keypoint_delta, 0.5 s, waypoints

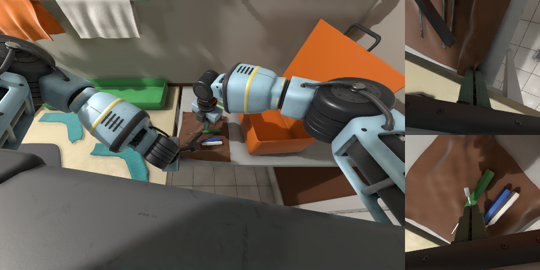R 17 474 348, 1 100 -1, 78 -1 -63, 2. L -106 509 227, -1 93 36, 2 36 -93, 2. Base. Head 9 57. Camera 1307, 0 84 54, 100 0 0

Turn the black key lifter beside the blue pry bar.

R500504492511500500494500498 L500500500500498504500502496 B500500500 E500500
